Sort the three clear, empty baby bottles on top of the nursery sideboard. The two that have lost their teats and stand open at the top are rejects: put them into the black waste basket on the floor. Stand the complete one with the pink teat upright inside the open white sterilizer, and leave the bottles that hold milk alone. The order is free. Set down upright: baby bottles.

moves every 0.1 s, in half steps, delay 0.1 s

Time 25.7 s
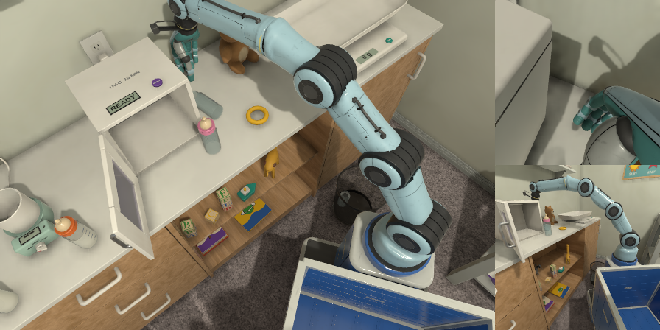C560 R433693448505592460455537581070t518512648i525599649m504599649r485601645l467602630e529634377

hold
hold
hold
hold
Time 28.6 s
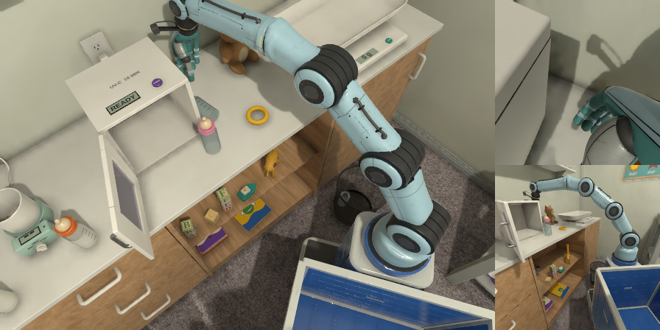C560 R433693448504592460458538583066t518514648i525598649m505598649r485597645l467598630e530633376

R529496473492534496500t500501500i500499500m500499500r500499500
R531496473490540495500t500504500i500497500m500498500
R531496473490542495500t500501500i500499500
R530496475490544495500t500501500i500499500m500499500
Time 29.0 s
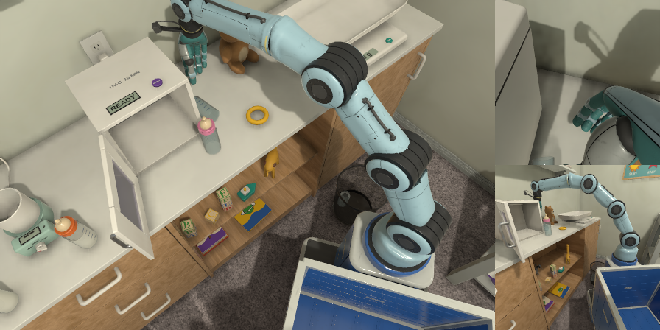C560 R438692443498590456476543587061t518518648i525595649m505597649r486596645l467598630e533629373

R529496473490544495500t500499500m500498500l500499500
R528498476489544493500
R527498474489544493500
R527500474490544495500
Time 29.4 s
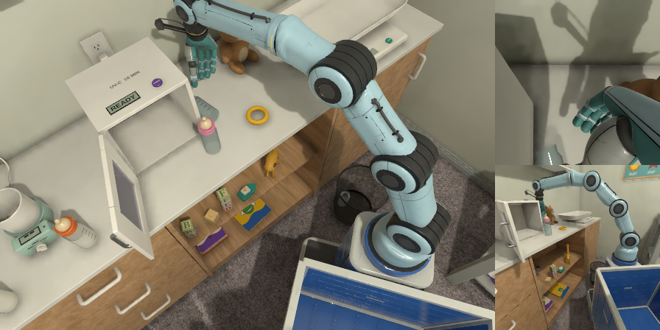C560 R442691439488587452500548588060t518517648i525595649m505595649r486596645l467597630e536625370

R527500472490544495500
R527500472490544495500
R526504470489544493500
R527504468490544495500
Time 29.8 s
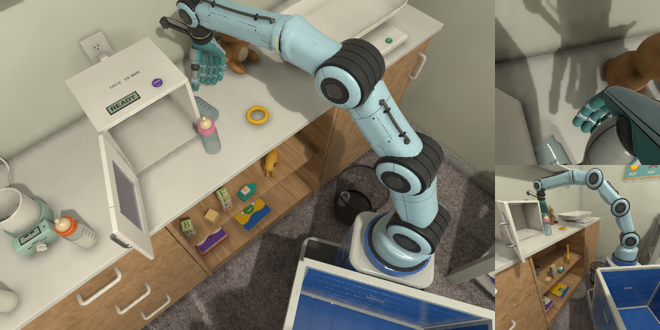C560 R446692434478585451523553582060t518517648i525595649m505595649r486596645l467597630e539622367

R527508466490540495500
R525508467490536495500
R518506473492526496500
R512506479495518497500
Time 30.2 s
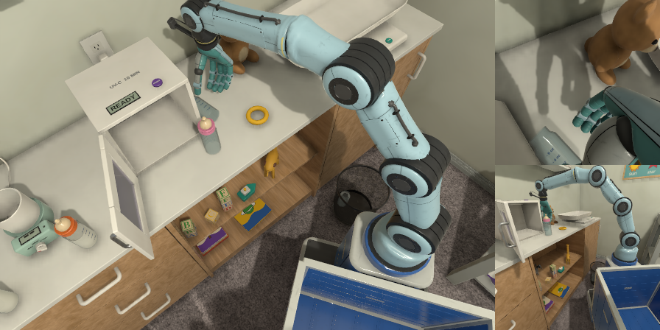C560 R450693429469583453542556571060t518517648i525595649m505595649r486596645l467597630e542619364

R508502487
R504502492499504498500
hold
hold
